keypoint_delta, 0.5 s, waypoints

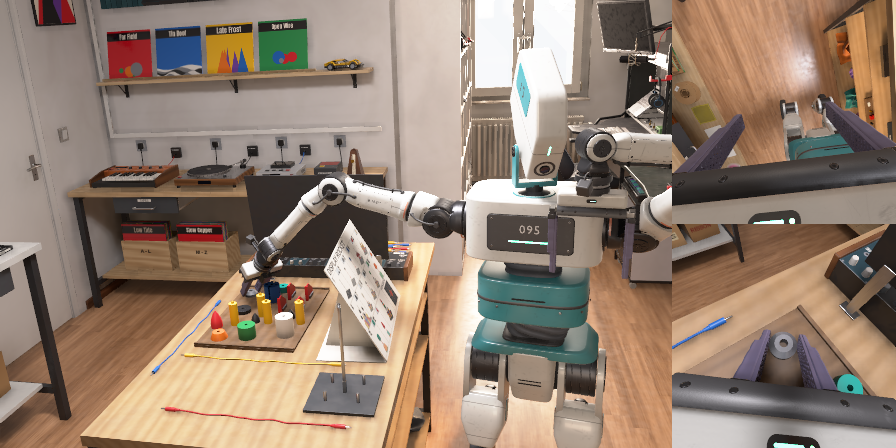R -345 863 2010, -38 74 55, 82 0 57, 42. L 486 538 1255, 0 100 0, -92 0 39, 128. Base. Camera 890, -2 31 95, 100 7 0

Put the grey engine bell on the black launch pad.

R517434468508500505491500494 L500500500 B500500500
